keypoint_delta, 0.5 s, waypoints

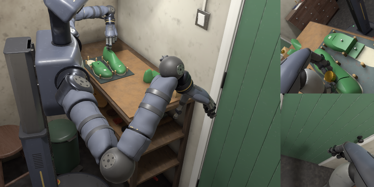R 208 604 768, 0 100 0, 96 0 27, 96, tips 15 -12 123, 21 106 124, 4 106 125, -13 107 122, -28 104 102. L -161 809 1684, 0 100 -1, -17 1 99, 25, tips 15 -26 124, 24 -66 126, 7 -66 126, -10 -42 56, -22 -41 51. Base. Camera 925, 3 57 82, 100 -5 0

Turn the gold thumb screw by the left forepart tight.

R500500500 L499501499466499484534500518t499502500i500497500m500497500r500501508l500502507
